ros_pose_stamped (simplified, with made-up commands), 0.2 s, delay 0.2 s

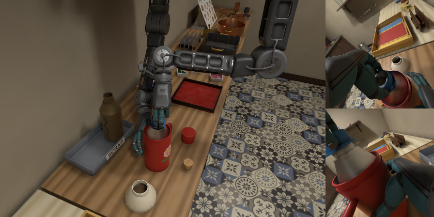R 386 88 107, -2 88 -48, 100 3 1, 96, tips 15 -27 114, 21 121 115, 4 121 116, -13 122 112. L 383 105 249, 0 2 -100, -69 -72 -1, 44, tips 15 -15 124, 23 -75 125, 6 -74 125, -10 -43 56. Base. Camera 815 550 802, -55 -55 -63, -72 70 3
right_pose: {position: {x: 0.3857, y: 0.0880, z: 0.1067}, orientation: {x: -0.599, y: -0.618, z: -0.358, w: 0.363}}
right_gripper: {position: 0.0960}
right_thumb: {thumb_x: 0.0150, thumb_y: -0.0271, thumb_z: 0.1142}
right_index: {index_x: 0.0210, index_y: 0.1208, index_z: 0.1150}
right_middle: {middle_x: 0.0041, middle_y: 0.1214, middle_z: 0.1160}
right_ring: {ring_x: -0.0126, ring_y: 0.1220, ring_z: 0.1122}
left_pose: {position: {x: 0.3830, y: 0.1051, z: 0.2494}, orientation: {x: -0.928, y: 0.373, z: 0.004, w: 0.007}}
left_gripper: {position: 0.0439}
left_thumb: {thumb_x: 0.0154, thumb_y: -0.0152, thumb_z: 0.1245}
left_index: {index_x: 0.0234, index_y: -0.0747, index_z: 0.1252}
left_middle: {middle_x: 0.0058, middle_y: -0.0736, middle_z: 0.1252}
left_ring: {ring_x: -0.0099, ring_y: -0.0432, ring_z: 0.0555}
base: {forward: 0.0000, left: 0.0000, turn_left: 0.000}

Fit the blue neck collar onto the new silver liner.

right_pose: {position: {x: 0.3856, y: 0.0884, z: 0.1068}, orientation: {x: -0.599, y: -0.618, z: -0.358, w: 0.363}}
right_thumb: {thumb_x: 0.0151, thumb_y: -0.0268, thumb_z: 0.1141}
right_index: {index_x: 0.0207, index_y: 0.1205, index_z: 0.1149}
right_middle: {middle_x: 0.0041, middle_y: 0.1209, middle_z: 0.1158}
right_ring: {ring_x: -0.0127, ring_y: 0.1218, ring_z: 0.1119}
left_pose: {position: {x: 0.3820, y: 0.1042, z: 0.2391}, orientation: {x: -0.928, y: 0.373, z: 0.004, w: 0.007}}
left_gripper: {position: 0.0289}
left_thumb: {thumb_x: 0.0154, thumb_y: -0.0315, thumb_z: 0.1216}
left_index: {index_x: 0.0227, index_y: -0.0667, index_z: 0.1240}
left_middle: {middle_x: 0.0058, middle_y: -0.0670, middle_z: 0.1234}
base: {forward: 0.0000, left: 0.0000, turn_left: -0.001}
